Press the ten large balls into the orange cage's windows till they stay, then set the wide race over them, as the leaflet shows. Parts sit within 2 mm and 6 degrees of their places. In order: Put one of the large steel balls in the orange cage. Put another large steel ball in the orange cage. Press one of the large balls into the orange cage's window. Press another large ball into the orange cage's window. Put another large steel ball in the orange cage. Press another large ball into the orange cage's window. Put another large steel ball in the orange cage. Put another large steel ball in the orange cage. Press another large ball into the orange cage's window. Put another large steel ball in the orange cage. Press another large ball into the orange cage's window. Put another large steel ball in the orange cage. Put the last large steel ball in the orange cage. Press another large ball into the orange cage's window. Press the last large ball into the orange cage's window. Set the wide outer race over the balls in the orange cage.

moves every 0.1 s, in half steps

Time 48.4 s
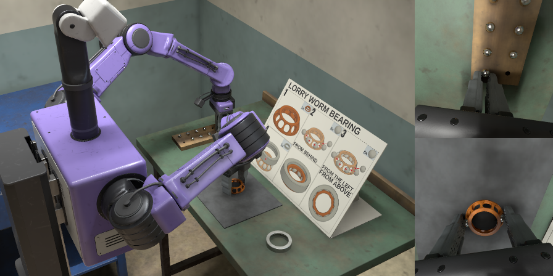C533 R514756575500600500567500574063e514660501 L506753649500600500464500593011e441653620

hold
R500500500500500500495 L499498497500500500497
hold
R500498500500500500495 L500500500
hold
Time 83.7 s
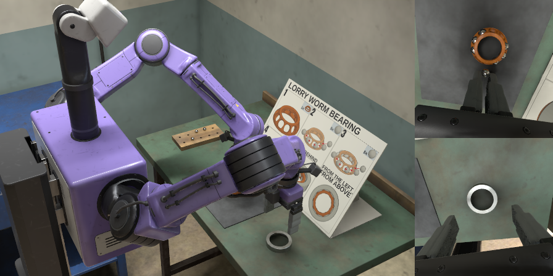C533 R542735513500600501552501415087e514638447 L520750564499600501587500549011e457648594

R530492432
R515496461
hold
L499500502
hold
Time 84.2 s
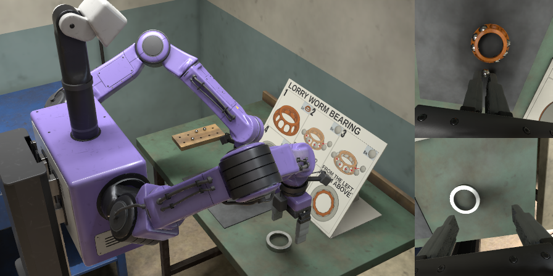C533 R544735506500600500549500413087e512638440 L521750563500600500587500549011e458649593

hold
L498510504
L497518505
L495522509
L495516511
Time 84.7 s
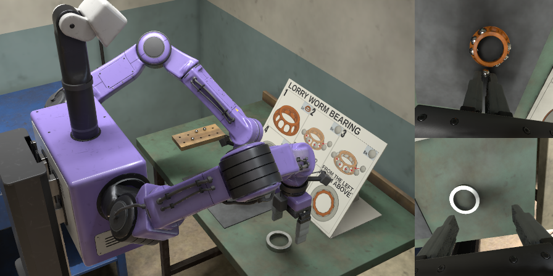C533 R544735506500600500549500413087e512638441 L520753565500600500587500549011e458650594

L495510511
L494508508
hold
L498502504
hold
hold
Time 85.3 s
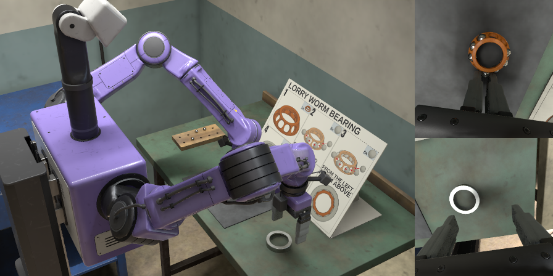C533 R544735506500600500549500413087e512638441 L519754566500600500587500549011e458650595

L500502500500500500521
hold
L500500500
hold
L499488502
